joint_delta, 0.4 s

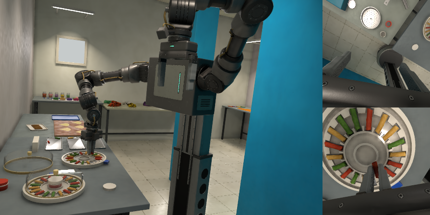R joints 76 46 -110 118 -67 -23 59, 385 -300 58, 0 -1 -100, -99 -17 0, 11. L joints 148 39 -139 97 -81 40 132, 488 403 486, 0 0 -100, 0 -100 0, 110. Torso joints 851. Base. Camera 1010 930 509, -67 -74 -13, -75 66 9

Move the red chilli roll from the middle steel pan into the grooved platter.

R484413513463484499565499 B500500500
